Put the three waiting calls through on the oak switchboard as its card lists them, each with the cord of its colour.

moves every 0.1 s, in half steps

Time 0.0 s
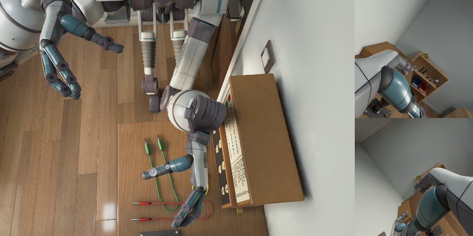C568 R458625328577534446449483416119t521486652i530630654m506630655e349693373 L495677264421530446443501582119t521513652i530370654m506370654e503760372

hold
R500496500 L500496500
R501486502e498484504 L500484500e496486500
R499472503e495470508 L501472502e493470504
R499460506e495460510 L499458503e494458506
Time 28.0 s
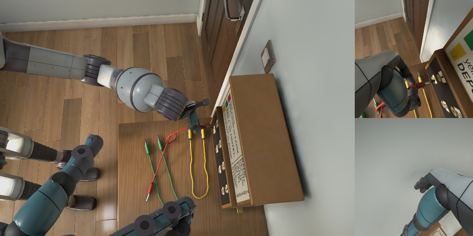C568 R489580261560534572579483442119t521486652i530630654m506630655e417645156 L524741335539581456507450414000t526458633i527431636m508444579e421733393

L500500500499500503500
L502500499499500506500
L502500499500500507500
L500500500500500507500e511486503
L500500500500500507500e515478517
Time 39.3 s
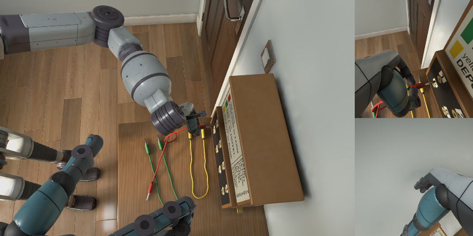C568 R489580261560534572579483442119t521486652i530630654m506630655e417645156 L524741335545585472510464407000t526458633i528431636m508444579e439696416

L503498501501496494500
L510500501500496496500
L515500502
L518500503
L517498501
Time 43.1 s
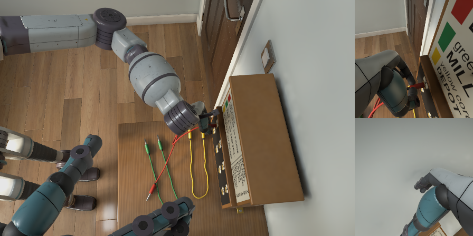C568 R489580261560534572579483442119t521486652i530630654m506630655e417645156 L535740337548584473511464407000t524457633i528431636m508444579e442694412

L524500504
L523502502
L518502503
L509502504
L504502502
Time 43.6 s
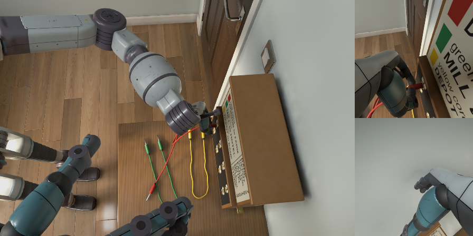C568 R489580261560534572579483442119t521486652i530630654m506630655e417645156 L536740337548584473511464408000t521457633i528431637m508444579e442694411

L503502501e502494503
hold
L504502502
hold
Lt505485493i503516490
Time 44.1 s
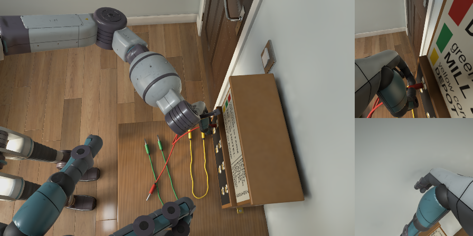C568 R489580261560534572579483442119t521486652i530630654m506630655e417645156 L536740337548584473511464407000t521457633i527431637m508444579e442694412

Lt502495498i501506497
Lt500501500i501500500
Li501499500
Lt500501500i500498500
hold
Lt500503500i499496500
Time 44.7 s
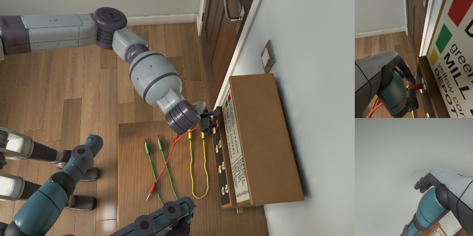C568 R489580261560534572579483442119t521486652i530630654m506630655e417645156 L537740337548584473511464408002t520459633i528429637m508444579e442694412

Lt502507500i499492499m500501504
Lt503511502i498489499m500500507
Lt503512502i498489499m500500507
Lt502511502i498489500m500500508
Lt501509503i499490500m500501506
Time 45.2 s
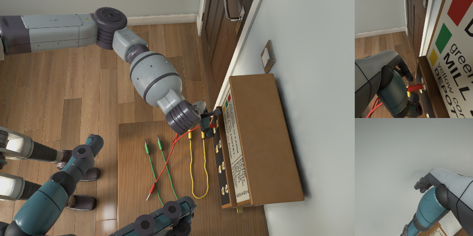C568 R490580261560534572579483442119t521486652i530630654m506630655e417645156 L537740337548584473511464408023t523473635i525415636m508445587e442694412

Lt497509508i498490504m500501506
Lt496509513i497490509
Lt498509514i497493513
Lt502507510i498494513
hold
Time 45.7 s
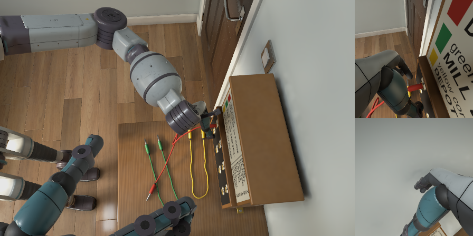C568 R490580261560534572579483442119t521486652i530630654m506630655e417645156 L537740337548584473511464408044t521487651i521400650m508446593e442694412

Lt502500502i500496505
Lt499499500i500498501
Lt499500500
L497496499t499501500
L485480498
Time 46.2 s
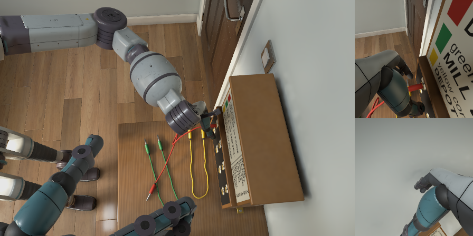C568 R490580261560534572579483442119t521486652i530630654m506630655e417645156 L536740337548584473511464408046t522488653i521397653m508446593e442694412

L470464497
L466462498503510501500
L466470498504522500500
L467476499504530500500e485478540
L465480500504534500500e482476544
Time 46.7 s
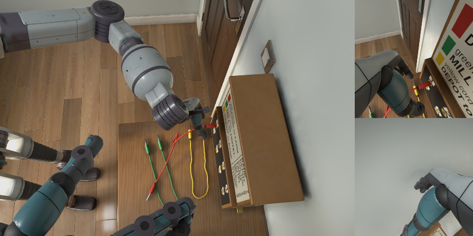C568 R489580261560534572579483442119t521486652i530630654m506630655e417645156 L528732336544584469498466406047t522488653i521397653m508446593e440690419

L464484499506536499500e481480542
L463488493506538499500e481484538
L464492484506538499500e481486530
L466496479505538497500e483488527
L467506473505538497500
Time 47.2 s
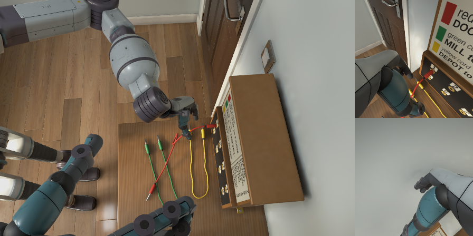C568 R489580261560534572579483442119t521486652i530630654m506630655e417645156 L518728333534586461465472410047t522488653i521397653m508446593e435685428

L470512474503536498500
L476508472503536498500
L476512472505536497500
L476514468504538495500e488494515
L477514467501538494500e488494515
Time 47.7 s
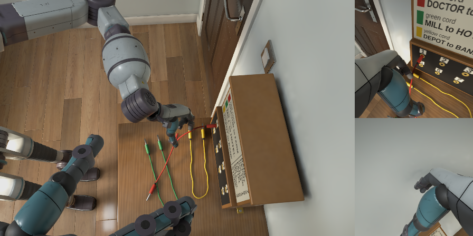C568 R490580261560534572579483442119t521486652i530630654m506630655e417645156 L510732324521587455436478426047t522488653i521397653m508446593e432685432

L478514469501536494500e490496513
L477518470502536496500
L479516470501536494500
L479514470500536493500
L478516469500538493500
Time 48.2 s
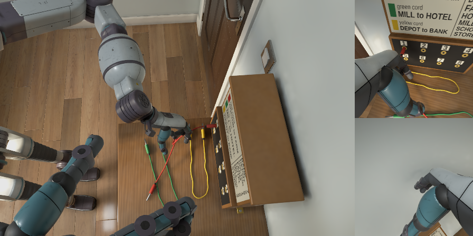C568 R490580261560534572579483442119t521486652i530630654m506630655e417645156 L504736316510587452414484452047t522488653i521397653m508446593e429685435

L477514467501538494500e494496509
L477516467501536494500e495494508
L478514469500536493500e495496508
L478516469499536494500e495498508
L479516470499536494500e496498505
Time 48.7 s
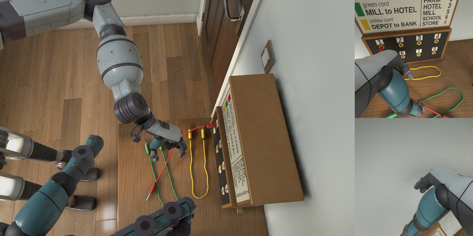C568 R490581261560534572579483442119t521486652i530630654m506630655e417645156 L497741307499588452402490484047t522488653i521397653m508446593e429685436

L479514470499536494500e499496503
L478516469497536495500e501496502
L478520469497538495500
L481522469497538495500
L484528474497536495500
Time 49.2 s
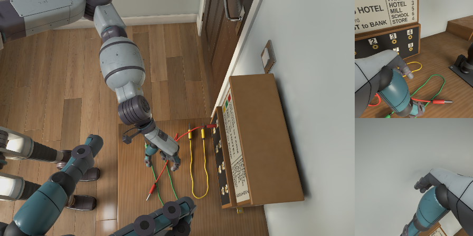C568 R489580261560534572579483442119t521486652i530630654m506630655e417645156 L491745298487588454402496519047t522488653i521397653m508446593e429683436

L487532480497534495500
L493530488495530496500
L499526494496524498500e510484496
L500516500e508486498
hold
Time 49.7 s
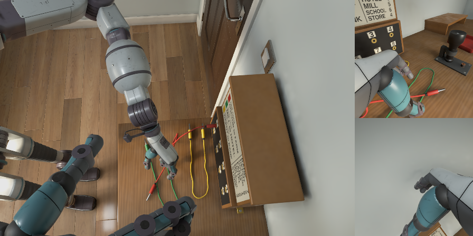C568 R490580261560534572579483442119t521486652i530630654m506630655e417645156 L489752295479588456409500542047t522488653i521397653m508446593e432681434

L500500500500500500500
hold
L498500497
L480506479
L464510461
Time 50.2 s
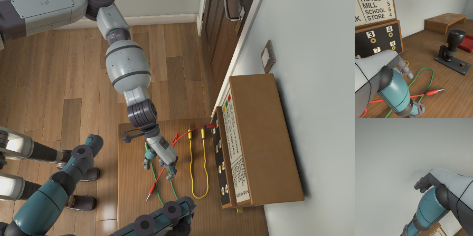C568 R490580261560534572579483442119t521486652i530630654m506630655e417645156 L487753294479587456409500542047t522488653i521397653m508446593e432682433

L455512450500498500500
L455512450
L459518457
L470524467
L480532479e499526484
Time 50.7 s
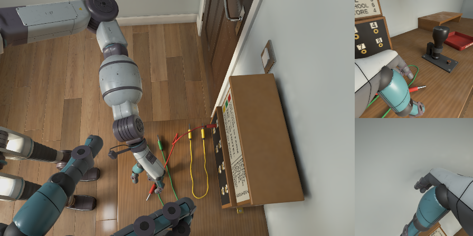C568 R489580261560534572579483442119t521486652i530630654m506630655e417645156 L477757282480588456409500541047t522488653i521397653m508446593e432693427

L492534491e496520490
L501534502e493516497
L509528506500498500500e496510500
L516516514e498498504
L522504517e500490507
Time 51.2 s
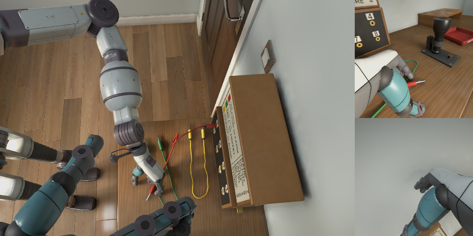C568 R490580261560534572579483442119t521486652i530630654m506630655e417645156 L477765282480587456409499541047t522488653i521397653m508446593e432696426

L528500515e505486504
L530502510e509488499
L530502503i500498501e510488494
L527502498500500500500
L517502497i499497501
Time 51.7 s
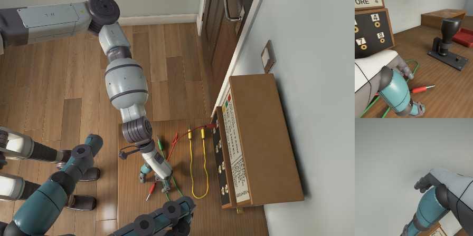C568 R489580261560534572579483442119t521486652i530630654m506630655e417645156 L485765284480587456409500541047t522488653i522397654m508446593e434693425

L506502499i499498500
hold
hold
Li499496500
Lt500499499i499499497
L498508497t500496494i500503492
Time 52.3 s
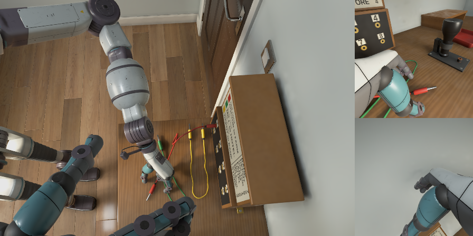C568 R489580261560534572579483442119t521486652i530630654m506630655e417645156 L486765284480587456409500541046t522487653i521397653m508446593e434693425

L495512496t501495492i501504492
L492514495t500497493i501506492
L492514495t501498494i502506492
L491516496t501495491i501506492
L492516498t502494490i502505492
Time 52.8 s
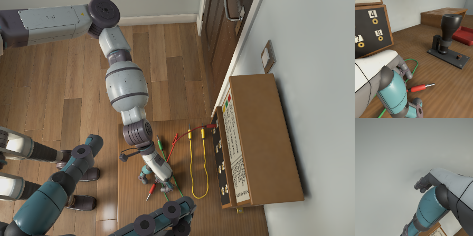C568 R489580261560534572579483442119t521486652i530630654m506630655e417645156 L484768283480587456409500541034t524480640i524406639m508446593e433695424

L495514496t501495491i501504495
L497510495t500496496i501505498
L496508498t500496498i501505499
L494508499i501505500
Li500499500
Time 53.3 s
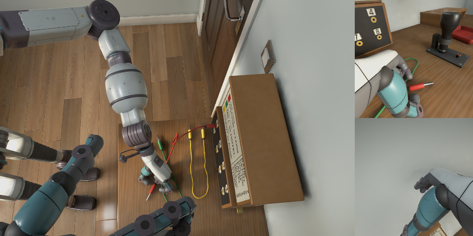C568 R489580261560534572579483442119t521486652i530630654m506630655e417645156 L484770282481587456409501540025t524473633i525410635m508446593e433697423

L496508500t500498500i499499500
Lt500496500
Lt500496500
Lt500496500i499499501
Li500499501
hold
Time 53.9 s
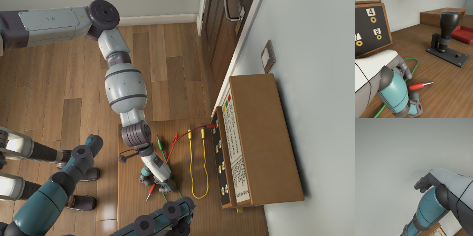C568 R489580261560534572579483442119t521486652i530630654m506630655e417645156 L483770282481587455409501541021t524468633i525409634m508446593e432697424

Lt500499500
Lt500499500
Lt500499500
Lt500499500
Lt500499500
Lt500499500
Lt500499500
Lt500499500
hold
Lt500503500i499500501
Lt500498499i500505500m500500498
Lt500501500i500502501m500500501
Lt500498500i500499501m500500501
Lm500500501
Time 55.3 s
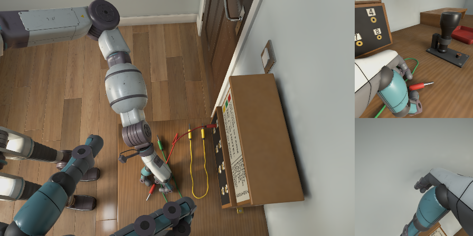C568 R490580261560534572579483442119t521486652i530630654m506630655e417645156 L483770282481587455409501541018t524466633i525410634m508446593e432697424

Li499498501
L497506499
Lt500499500
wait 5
Lt500501499i500503500m500500499
Lt500504500i500499501m500500499
Lt500501500i500503501m500500501
Lt500499500i500504501m500500501
